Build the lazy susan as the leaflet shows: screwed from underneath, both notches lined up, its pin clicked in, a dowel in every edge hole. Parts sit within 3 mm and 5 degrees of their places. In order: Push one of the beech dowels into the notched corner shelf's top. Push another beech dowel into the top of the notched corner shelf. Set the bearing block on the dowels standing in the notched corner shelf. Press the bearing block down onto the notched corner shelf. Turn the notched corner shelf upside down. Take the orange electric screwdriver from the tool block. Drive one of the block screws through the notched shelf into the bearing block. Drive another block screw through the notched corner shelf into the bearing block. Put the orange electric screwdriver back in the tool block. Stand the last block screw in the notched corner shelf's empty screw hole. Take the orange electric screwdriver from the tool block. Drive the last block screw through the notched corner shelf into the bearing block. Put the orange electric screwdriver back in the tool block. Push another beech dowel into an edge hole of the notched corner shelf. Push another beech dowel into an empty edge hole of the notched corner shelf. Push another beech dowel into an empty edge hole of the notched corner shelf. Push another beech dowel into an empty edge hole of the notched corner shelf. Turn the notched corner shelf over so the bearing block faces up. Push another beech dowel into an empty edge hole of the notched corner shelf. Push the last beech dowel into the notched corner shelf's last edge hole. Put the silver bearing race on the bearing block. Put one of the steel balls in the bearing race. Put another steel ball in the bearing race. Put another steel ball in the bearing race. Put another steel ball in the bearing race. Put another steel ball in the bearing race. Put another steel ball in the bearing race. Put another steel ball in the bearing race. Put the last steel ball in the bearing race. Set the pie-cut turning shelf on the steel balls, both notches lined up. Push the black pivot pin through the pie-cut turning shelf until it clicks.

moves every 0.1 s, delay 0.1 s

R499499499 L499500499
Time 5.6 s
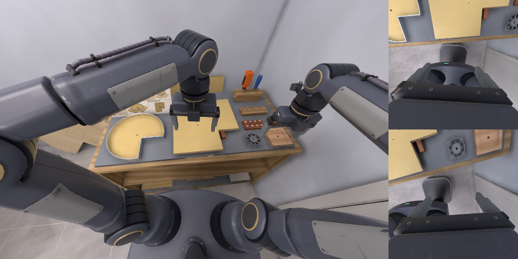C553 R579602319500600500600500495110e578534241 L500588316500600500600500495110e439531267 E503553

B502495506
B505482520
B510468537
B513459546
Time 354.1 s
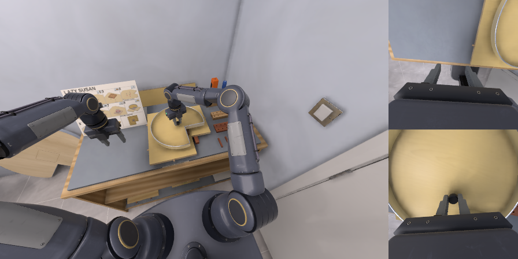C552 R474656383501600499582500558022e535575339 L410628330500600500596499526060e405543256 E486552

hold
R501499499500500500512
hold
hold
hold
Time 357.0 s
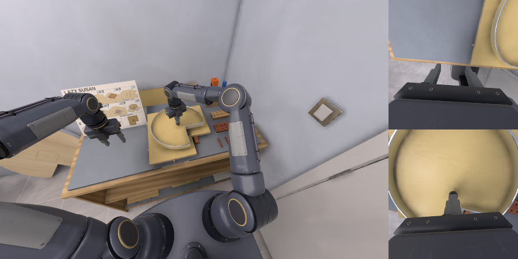C552 R474653383500600500582500558000e535573338 L410628330500600500596499526060e405543256 E486552

R501518500
R501521500500500500500
R501518500
R501516500
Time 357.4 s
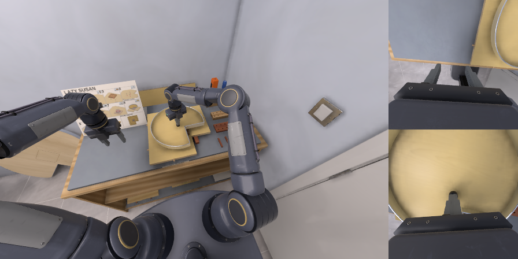C552 R474656383500600500582500558000e535574339 L410628330500600500596499526060e405543257 E486552

R501519500
hold
hold
hold
hold
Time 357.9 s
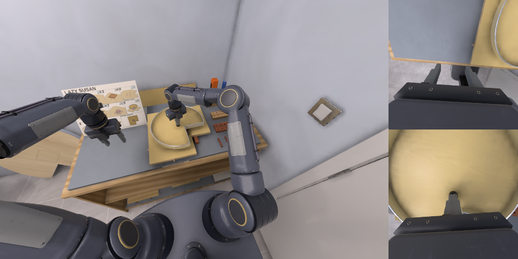C552 R474656384500600500582500558000e534575340 L410628331500600500596499526060e405543258 E486552

hold
R501507500
R502494500
R509480498
R520467493501500501540e521480491
R538469487501500500540e536475486
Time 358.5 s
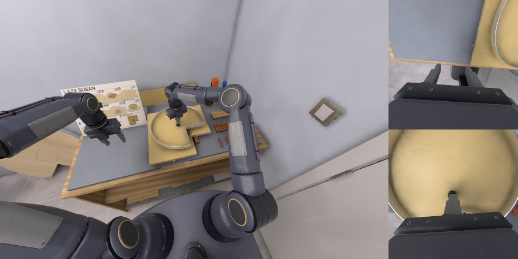C552 R476653383500600500582500558000e536572337 L410628330501600500596499526060e405543256 E486552

R554476484500500500540
R562480483500500500540
R562481482500500500540
R561481482499500500540
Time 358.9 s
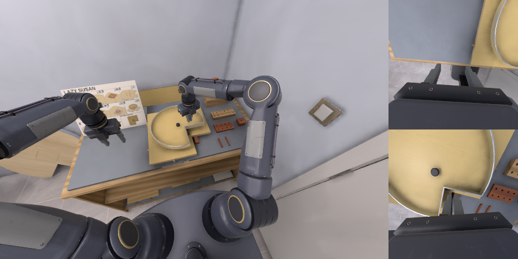C552 R496642377500600501582500558012e554560329 L410628330501600500596499526060e405542256 E486552

R562481482499500500540
R561481482499500500539
R560481482
R559481483e523484460
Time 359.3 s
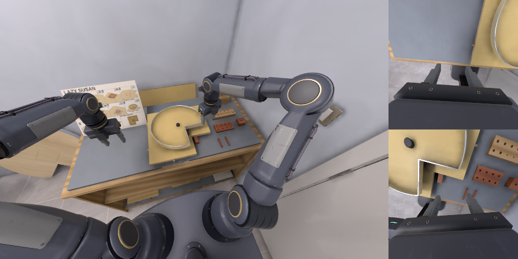C552 R522634370499600500582500558069e571550313 L410628330501600500596499526060e405543256 E486552

R556483484e517486462
R543487487e509490471
R531491490
R515495495
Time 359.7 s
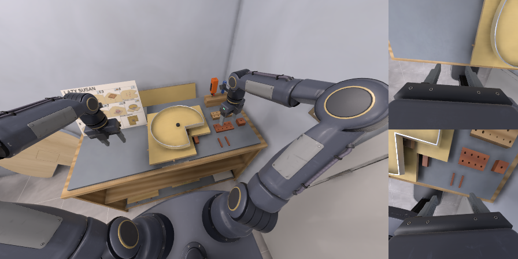C552 R545627364499600500582501558079e578544296 L410628330500600500596500526060e405543256 E486552

hold
hold
hold
hold
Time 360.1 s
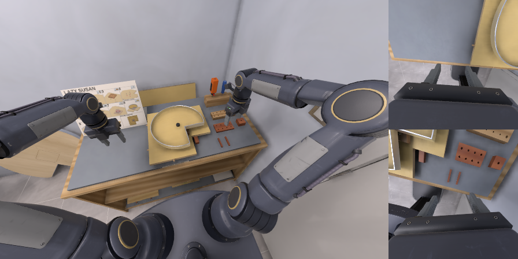C552 R549626362500600500582501558079e578543294 L410628330500600500596500526060e405543256 E486552

hold
hold
hold
hold
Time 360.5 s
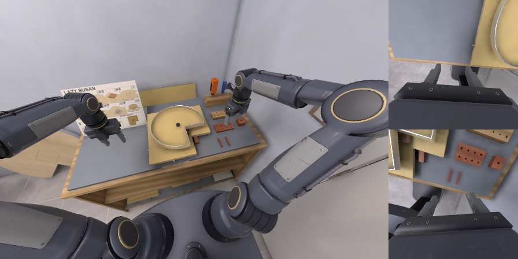C552 R549626363500600500582501558079e578543294 L410628330500600500596500526060e405543256 E486552

hold
hold
hold
hold
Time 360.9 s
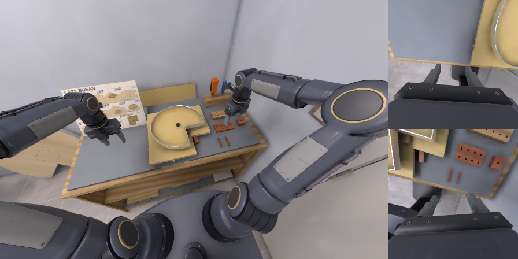C552 R549626363500600500582501558079e578543294 L410628330500600500596500526060e405543256 E486552

done
